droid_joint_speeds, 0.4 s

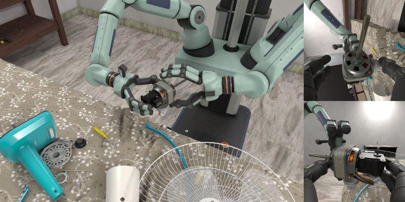R joints 29 49 17 85 30 93 -67, 663 -135 223, 9 100 1, 99 -9 -5, 110, tips 0 -67 176, 15 69 178, -15 63 178. L joints -5 37 5 110 76 53 -161, 624 -101 241, 26 -94 -24, -6 23 -97, 119, tips 0 72 177, 15 -69 179, -15 -70 178. Torso joints 416. Camera 1224 128 777, -65 -33 -68, -45 90 -1

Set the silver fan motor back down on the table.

[0.00, 0.00, 0.00, 0.00, 0.00, 0.00, 0.00, 0.38, 0.000, 0.000, 0.000, 0.000, 0.000, 0.000, 0.000, 0.000, 0.000, 0.02, -0.01, 0.02, 0.02, 0.02, 0.02, -0.07, 0.21, 0.000, -0.002, 0.000, 0.000, 0.000, 0.000, 0.000, 0.000, 0.000, 0.000]
